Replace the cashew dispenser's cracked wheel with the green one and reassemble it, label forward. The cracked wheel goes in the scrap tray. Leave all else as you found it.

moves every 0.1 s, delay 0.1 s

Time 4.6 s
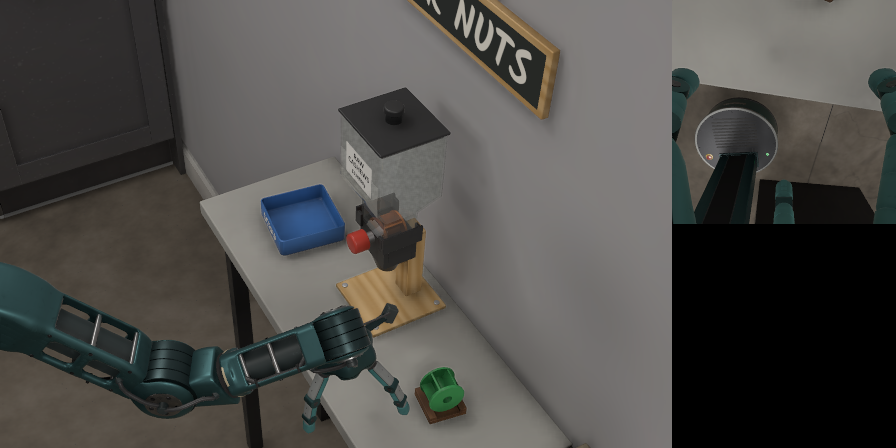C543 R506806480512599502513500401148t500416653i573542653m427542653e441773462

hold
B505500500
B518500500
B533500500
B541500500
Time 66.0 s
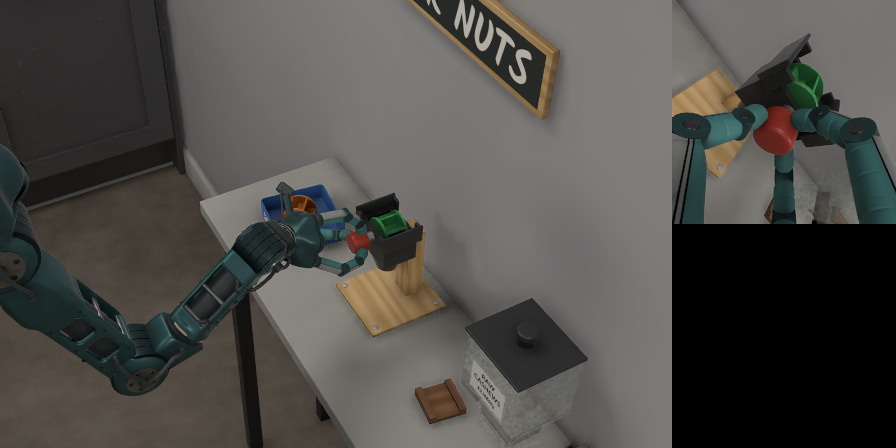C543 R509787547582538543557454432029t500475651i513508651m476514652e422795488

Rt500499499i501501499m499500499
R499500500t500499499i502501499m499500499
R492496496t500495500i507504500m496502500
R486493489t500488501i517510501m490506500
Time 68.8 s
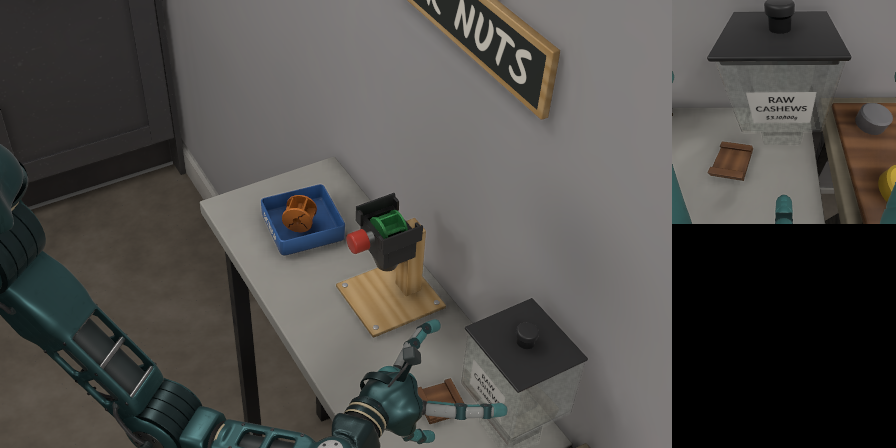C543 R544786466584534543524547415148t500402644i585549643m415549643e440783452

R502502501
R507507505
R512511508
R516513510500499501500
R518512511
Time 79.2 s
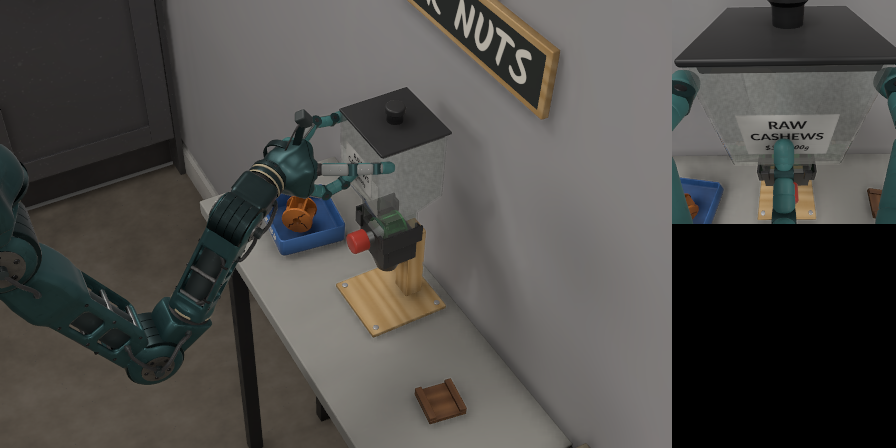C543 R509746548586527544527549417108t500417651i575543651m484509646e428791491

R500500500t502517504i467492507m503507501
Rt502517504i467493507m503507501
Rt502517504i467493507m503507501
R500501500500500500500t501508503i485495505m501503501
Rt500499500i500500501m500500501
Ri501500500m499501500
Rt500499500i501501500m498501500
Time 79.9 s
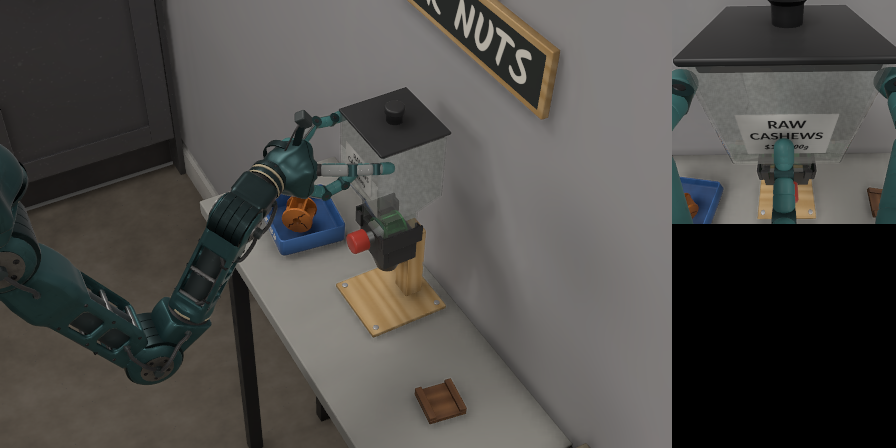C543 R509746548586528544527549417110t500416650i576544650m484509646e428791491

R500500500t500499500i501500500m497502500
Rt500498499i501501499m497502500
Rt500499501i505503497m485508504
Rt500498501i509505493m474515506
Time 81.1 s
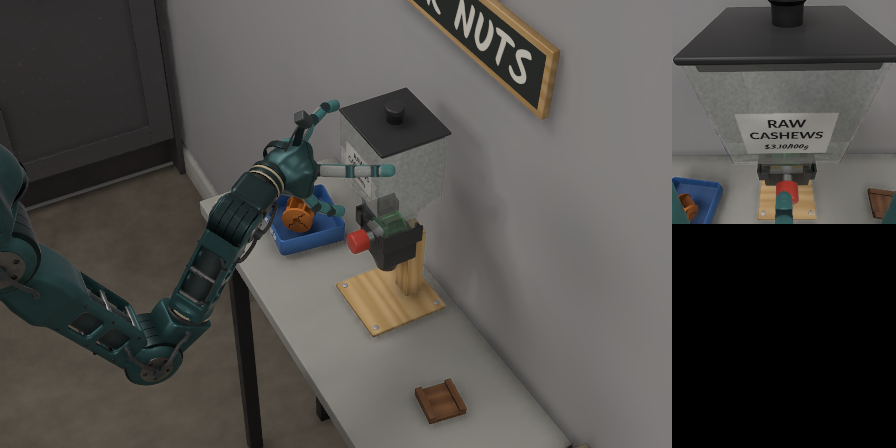C543 R509746548586527544527549417148t500398641i595555637m417548645e428792491

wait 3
Ri499499501
Ri497498502
Ri496498502
Ri496497502
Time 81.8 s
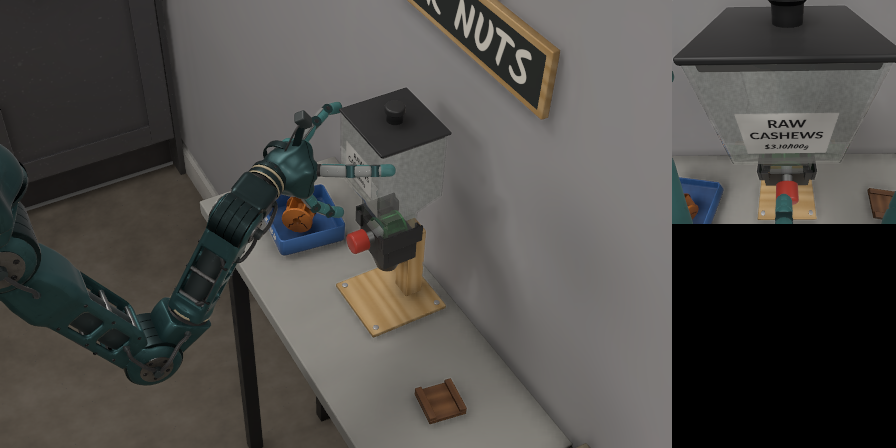C543 R509746548586527544527549417148t500402644i592553639m416549644e428792491

Ri496498502
Ri496498503
Ri496498503
R495500498i497498503
R487500493
R479496489
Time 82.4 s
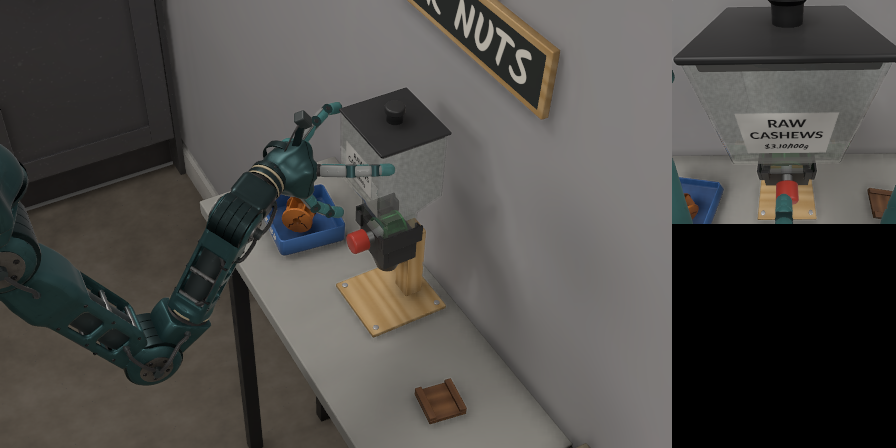C543 R508746547586527544527549417148t500402644i586550643m416549644e427792491

R473488485
R473483486
R479482489
R487487493
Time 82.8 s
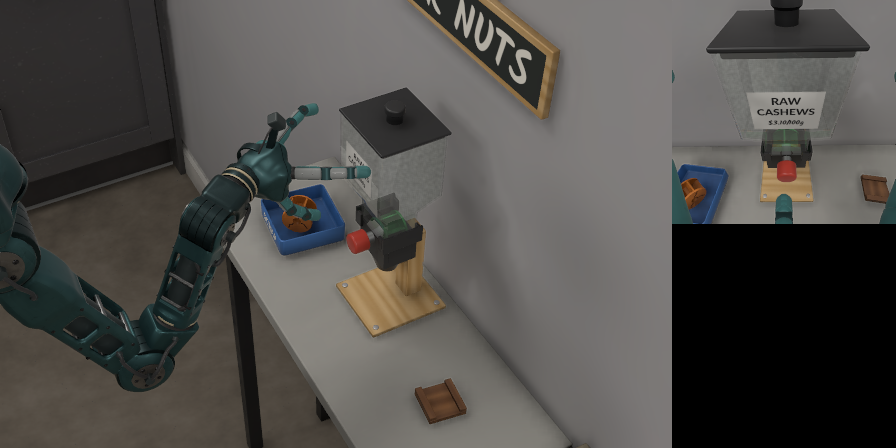C543 R498742542586527544527549417148t500402644i585549644m416549644e425793489

R495494497
hold
hold
hold
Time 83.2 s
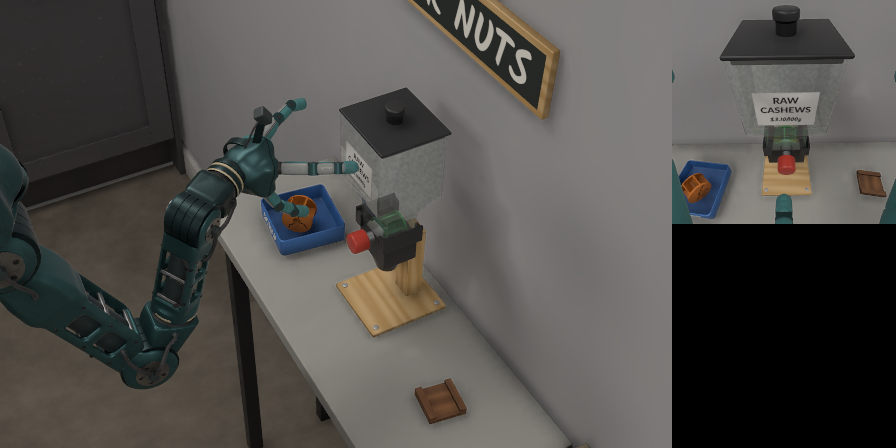C543 R495739540586527544527549417148t500402644i585549644m416549644e426792490

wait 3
R501500501
hold
R500500500
hold
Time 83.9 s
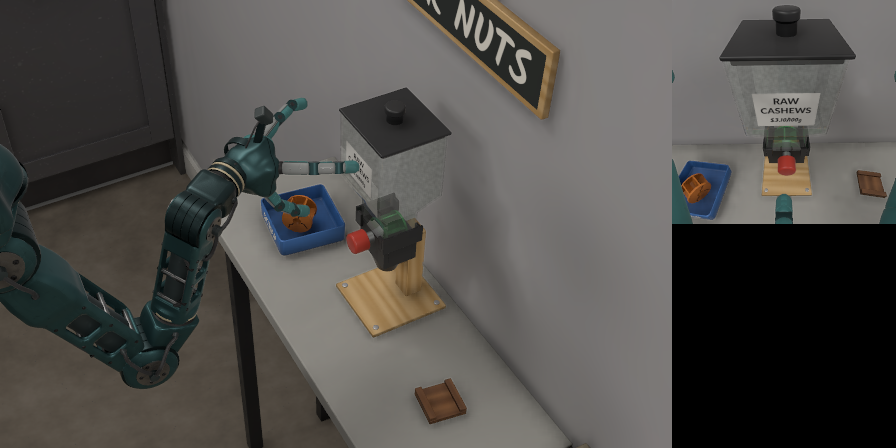C543 R495739541586527544527549417148t500402644i585549644m416549644e426792490

hold
hold
hold
hold
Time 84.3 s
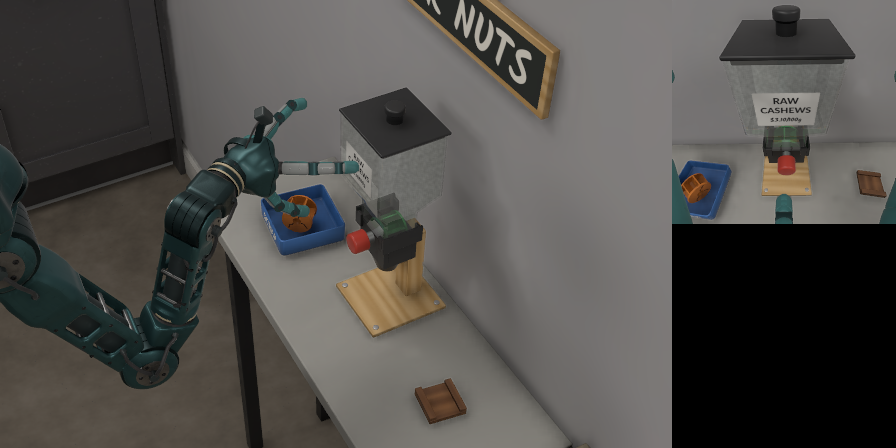C543 R495739541586527544527549417148t500402644i585549644m416549644e426792490

hold
hold
hold
hold
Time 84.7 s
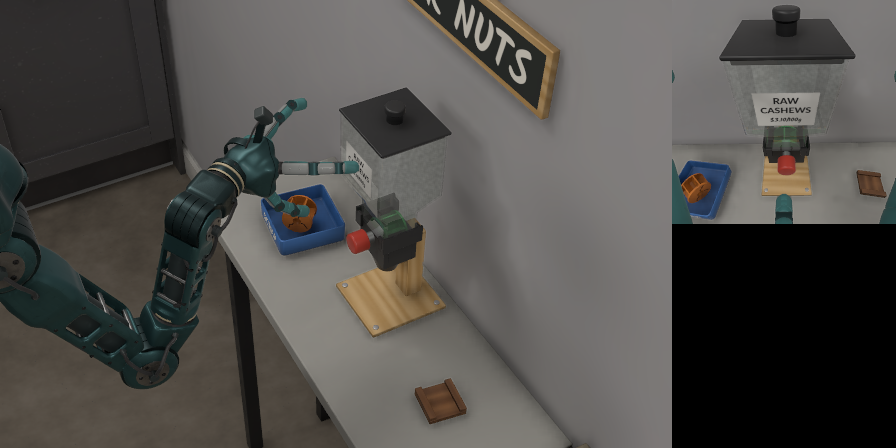C543 R495739541586527544527549417148t500402644i585549644m416549644e426792490

done
